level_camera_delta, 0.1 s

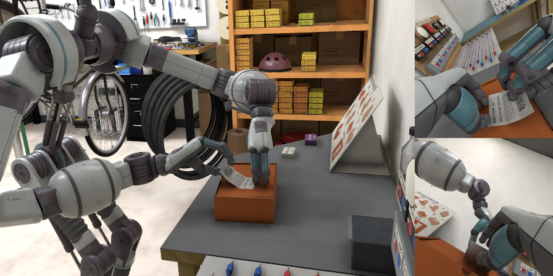R 24 466 1110, 87 49 -6, 48 -87 -4, 20, tips 21 38 154, 30 78 155, 6 79 154. L 118 494 1083, 0 100 -1, 2 1 100, 21, tips 19 -37 153, 30 -79 155, 6 -79 155. Base. Camera 591, -2 32 95, 100 6 0

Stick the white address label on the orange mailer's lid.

R502503499500500500490t501506500i500495500m500496500 L503504503500500500504t496503501i500500500m500500499
